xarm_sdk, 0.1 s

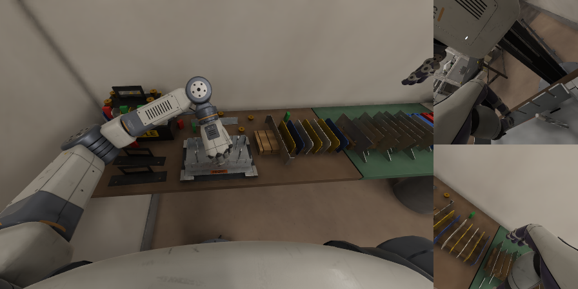R 377 -499 299, 0 0 -100, 100 0 0, 96, tips 15 -12 123, 21 106 124, 4 106 125, -13 107 122, -28 104 102. L 374 -26 70, -8 -22 -97, 98 16 -11, 0, tips 15 -40 124, 17 -52 126, 7 -45 63, -10 -43 56, -22 -42 51. Base. Head -4 52. Camera 125 -5 477, 62 -4 -78, -7 -100 0
right.set_servo_cartesian([377.3, -499.1, 299.0, -180.0, 0.1, 90.0])
right.set_gripper_position(850)
right.move_thumb(14.9, -12.0, 123.1)
right.move_index(21.1, 105.6, 124.2)
right.move_middle(3.9, 106.3, 125.3)
right.move_ring(-12.6, 106.7, 121.6)
right.move_little(-28.1, 104.4, 102.2)
left.set_servo_cartesian([374.4, -26.4, 69.6, -173.3, 12.0, 100.8])
left.set_gripper_position(0)
left.move_thumb(14.9, -40.2, 123.9)
left.move_index(16.6, -51.6, 125.7)
left.move_middle(6.5, -44.7, 63.1)
left.move_ring(-9.9, -43.1, 55.6)
left.move_little(-21.8, -41.9, 51.0)
base.move(0.0, 0.0, 0.0)
head.move(-3.7, 51.5)

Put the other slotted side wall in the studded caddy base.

right.set_servo_cartesian([377.6, -499.1, 298.9, -180.0, 0.1, 90.0])
left.set_servo_cartesian([376.4, -26.5, 68.6, -173.3, 12.0, 100.8])
left.move_thumb(17.4, -52.9, 119.1)
left.move_index(19.3, -37.7, 120.0)
left.move_middle(6.5, -44.3, 63.2)
left.move_ring(-10.0, -42.9, 55.5)
left.move_little(-21.4, -42.0, 51.1)
